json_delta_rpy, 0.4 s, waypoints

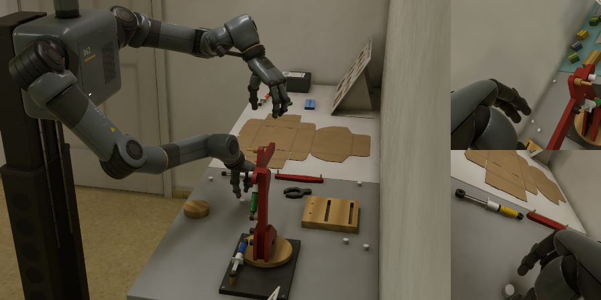R 476 204 47, 0 0 -100, 49 87 -1, 14, tips 17 25 123, 25 67 125, 6 44 75, -13 40 67. L 570 65 382, 0 0 -100, -87 49 0, 62, tips 17 -7 124, 27 -86 125, 6 -86 125, -13 -40 66. Base. Camera 840 -1365 907, -24 88 -41, 97 25 -1

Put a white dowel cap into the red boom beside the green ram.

{"right": {"position": {"x": -0.4, "y": 0.0, "z": -6.1}, "rotation": {"roll": 0.2, "pitch": -0.4, "yaw": 0.0}, "grip": 0.12, "thumb": {"thumb_x": 0.0, "thumb_y": 2.0, "thumb_z": 0.0}, "index": {"index_x": 0.0, "index_y": -3.0, "index_z": -1.0}, "middle": {"middle_x": 0.0, "middle_y": 0.0, "middle_z": 0.1}, "ring": {"ring_x": -0.2, "ring_y": 0.0, "ring_z": 0.1}}, "left": {"position": {"x": 0.0, "y": 0.8, "z": 0.0}, "rotation": {"roll": 0.0, "pitch": 0.0, "yaw": 0.1}, "grip": 0.65, "thumb": {"thumb_x": 0.1, "thumb_y": -0.1, "thumb_z": 0.0}, "index": {"index_x": 0.2, "index_y": -0.1, "index_z": 0.0}, "middle": {"middle_x": 0.0, "middle_y": -0.1, "middle_z": 0.0}, "ring": {"ring_x": 0.0, "ring_y": 0.0, "ring_z": -0.2}}}
